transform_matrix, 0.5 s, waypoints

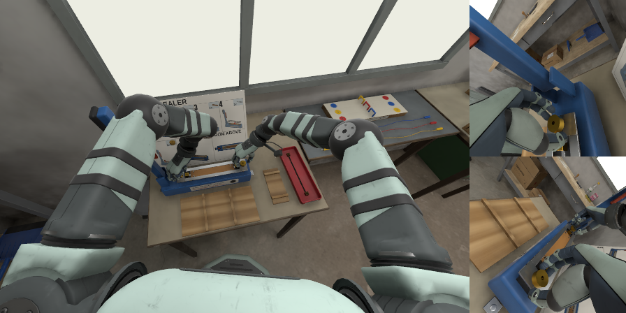R 523 -3 104, 0 0 -100, -36 93 0, 29, tips 13 19 104, 20 61 105, 5 60 106, -9 34 55. L 456 241 106, 0 1 -100, 75 -66 0, 30, tips 13 -18 104, 20 -62 105, 5 -61 106, -8 -34 55. Base. Head 4 57. Camera 127 4 759, 54 4 -84, 7 -100 0
right matrix: -0.933 -0.359 -0.001 0.523 -0.359 0.933 0.001 -0.003 0.000 0.002 -1.000 0.104; gripper: 0.029; thumb: 0.013 0.019 0.104; index: 0.020 0.061 0.105; middle: 0.005 0.060 0.106; ring: -0.009 0.034 0.055
left matrix: 0.656 0.755 0.004 0.456 0.755 -0.656 0.009 0.241 0.009 -0.002 -1.000 0.106; gripper: 0.030; thumb: 0.013 -0.018 0.104; index: 0.020 -0.062 0.105; middle: 0.005 -0.061 0.106; ring: -0.008 -0.034 0.055
base: 0.000 0.000 0.000
head: 0.069 0.994

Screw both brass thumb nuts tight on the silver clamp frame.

right matrix: -0.775 -0.632 -0.010 0.521 -0.632 0.775 -0.001 -0.002 0.008 0.006 -1.000 0.104; gripper: 0.005; thumb: 0.014 0.030 0.103; index: 0.019 0.053 0.105; middle: 0.005 0.053 0.104
left matrix: 0.395 0.919 -0.001 0.455 0.919 -0.395 0.008 0.242 0.007 -0.004 -1.000 0.105; gripper: 0.017; thumb: 0.013 -0.026 0.104; index: 0.020 -0.056 0.105; middle: 0.005 -0.057 0.105
